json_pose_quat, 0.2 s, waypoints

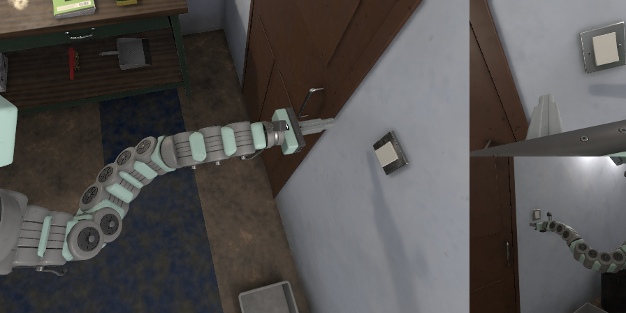R 875 -42 1246, 97 -21 -9, -21 -98 0, 0. Base. Camera 460 -243 1916, 20 31 -93, 89 -44 4
{"arm": {"position": [0.875, -0.042, 1.246], "rotation": [0.070, 0.733, -0.080, 0.672], "gripper": 0.000}, "base": [0.000, 0.000, 0.000]}

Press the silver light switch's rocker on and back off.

{"arm": {"position": [0.863, -0.092, 1.262], "rotation": [0.070, 0.738, -0.080, 0.666]}}
